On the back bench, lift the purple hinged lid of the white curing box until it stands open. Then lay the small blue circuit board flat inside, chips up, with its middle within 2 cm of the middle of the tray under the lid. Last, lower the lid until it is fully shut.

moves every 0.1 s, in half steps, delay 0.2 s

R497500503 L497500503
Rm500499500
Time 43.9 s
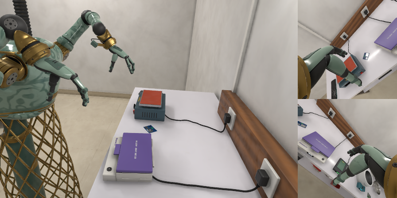C524 R450554367500600500600500493081t513490603i518589604m503590605e386538343 L471561467500600500400500507080t513510603i518411604m503411605e422507519

Ri498500500m500484499
Ri496500500m500463488
Ri496500500m501453468
Ri497500500m502465463
Rm501485473
hold
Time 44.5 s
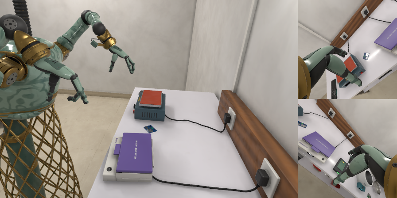C524 R450554367500600500600500493062t513490603i514589604m504540577e386539343 L471561467500600500400500507080t513510603i518411604m503411605e422507519

Rm500499494
hold
hold
hold
hold
R503510514506490502500t500507501i500493501
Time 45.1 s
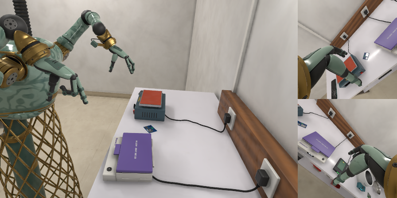C524 R450554367500600500600500493060t513489603i513589604m505536563e386539343 L471561467500600500400500507080t513510603i518411604m503411605e422507519

R510524530511478504500t500510499i500489497
R514532537516470504500t500512494i500486490
R515534540518468504500t500513488i500489487
R515534540517468506500t501510494i500496499m500500499
R515534540519468505500t500512497i500491499m500500498e516488504
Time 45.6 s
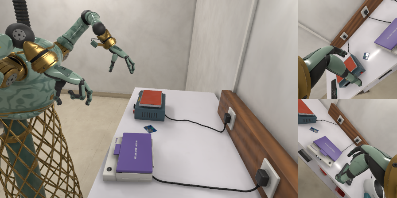C524 R453560375495599511599503514037t513504599i513572596m505536563e388539343 L471561467500600500400500507080t513510603i518411604m503411605e422507519

R516540542521470506500t500501496i500499497m501500500
R518548548524474505500t500504498i501495497m500500499
R523560552530482505500t500510497i501490497m500500498
R526568555534492506500t499497498i499503498m500500501
R529578554531504503500t500501498i500499497m501500500
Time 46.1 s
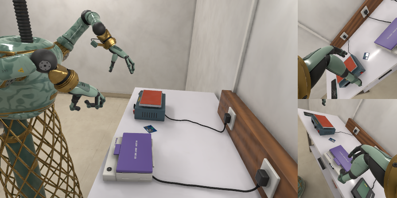C524 R459573387484594530592503540023t513514593i514564594m505536561e394537344 L471561467500600500400500507080t513510603i518411604m503411605e421507519

R532584551522516498500t500492499i499508499m500500502
R532584540509526493500
R527574530500532489500
R518548522496524488500 L497500503
R504526518495512490500
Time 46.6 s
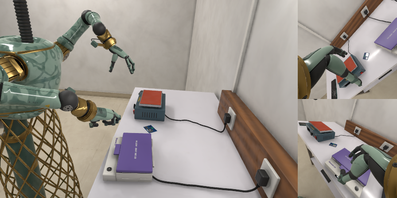C524 R469595399493588546597495524031t513509592i513569592m505536563e405537348 L471561467500600500400500507080t513510603i518411604m503411605e421507519

R495522524
R500516511496508494500e578418604
R508512497493512491500e564444597
R509512499493510491500
R507522505487512489500
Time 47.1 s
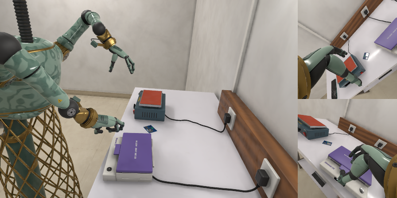C524 R471601401504590543598488515032t513509591i513570592m505536563e421518367 L471561468500600500400500507080t513510603i518411604m503411605e421507519

R509530504478514483500
R512532502472516479500
R511530504472516477500
R509530504472516477500
R510530502472514479500 L497500501
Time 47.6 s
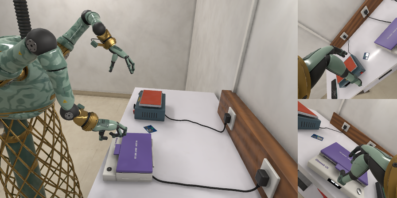C524 R475609401524594522596474506032t513509591i513570592m505536563e432521386 L471561467500600500400500507080t513510603i518411604m503411605e421507519

R508526501477512483500
R506520500484510485500
R502510501491506490500
hold
hold
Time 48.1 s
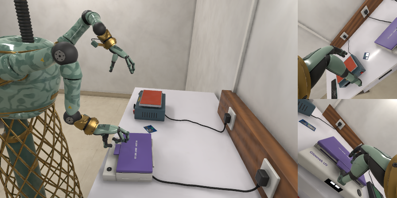C524 R478615401539592501592461503032t513509591i513570592m505536563e438531398 L471561468500600500400500507080t513510603i518411604m503411605e421507519

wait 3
R499500497
hold
R496500499
hold
hold
